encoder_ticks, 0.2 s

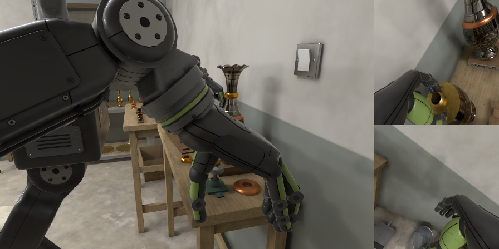R joints 104 115 -81 140 -98 78 -146, 286 -413 245, 0 0 -100, 99 -17 0, 69, tips 15 5 125, 21 89 126, 4 89 125, -12 90 122, -27 89 109. L joints 88 68 -85 84 104 -59 -25, 538 371 185, -1 0 -100, -80 60 1, 46, tips 14 -17 124, 24 -77 125, 6 -78 125, -10 -41 61, -22 -40 55. Torso joints 449. Base. Camera 178 -633 429, 22 93 -30, 97 -23 -2
3235,3360,1128,3637,936,2937,390,69,15,5,125,21,89,126,4,89,125,-12,90,122,-27,89,109,3052,2820,1080,3001,3226,1373,1767,46,14,-17,124,24,-77,125,6,-78,125,-10,-41,61,-22,-40,55,449,0,0,2048

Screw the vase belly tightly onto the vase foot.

3238,3360,1125,3637,935,2938,390,70,15,5,125,21,89,126,4,89,125,-12,90,122,-28,91,108,3089,2847,1031,3112,3019,1415,2151,47,15,-18,124,23,-78,126,6,-79,126,-10,-41,62,-21,-38,58,449,0,0,2048
